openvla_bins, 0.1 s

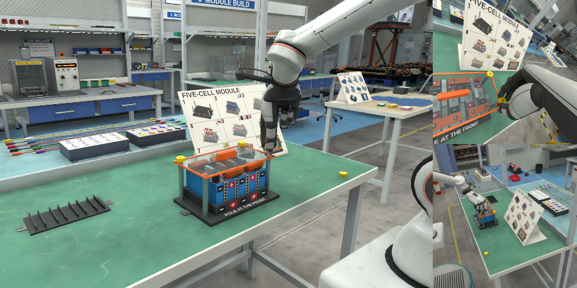R 154 -4 935, -2 96 30, 10 -29 95, 13, tips 21 48 177, 34 82 178, 8 82 178, -15 61 79, -31 59 73. Base. Camera 438, 1 -95 -30

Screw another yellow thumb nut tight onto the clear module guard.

128 131 128 128 128 128 0 128 128 128 128 128 128 128 128 128 128 128 128 128 128 128 128 128 128
